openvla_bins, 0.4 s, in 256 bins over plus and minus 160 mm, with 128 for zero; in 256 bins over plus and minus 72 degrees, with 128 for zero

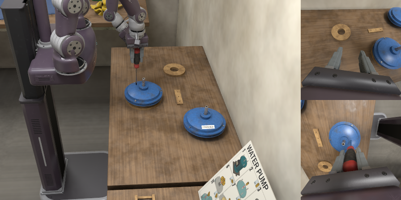R -64 -189 1615, -3 79 61, -97 12 -21, 31. L -55 -292 1867, 68 67 28, -26 59 -77, 48. Base. Camera 1080, 2 -79 -61

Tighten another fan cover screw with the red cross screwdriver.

132 145 109 131 62 77 4 128 128 128 128 128 128 131 128 128 128
